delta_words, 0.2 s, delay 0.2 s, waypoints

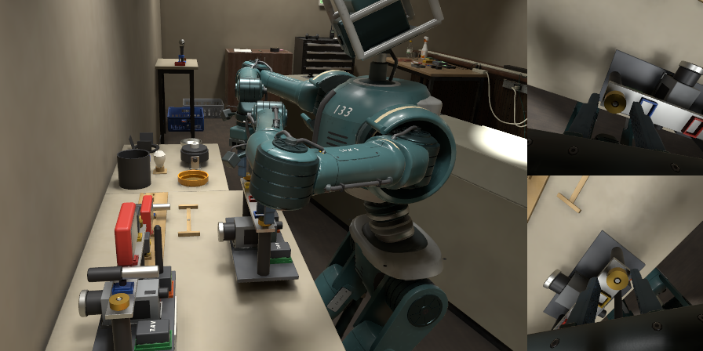R -27 430 1185, 0 100 -2, 49 1 87, 42. L 19 430 918, 0 100 1, -30 -1 95, 42. Base. Camera 628, 1 35 94, 100 -4 0

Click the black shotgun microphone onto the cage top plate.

R left 148 up 18 away 37 ccw 16 L left 80 up 7 near 94 ccw 35 B500500500
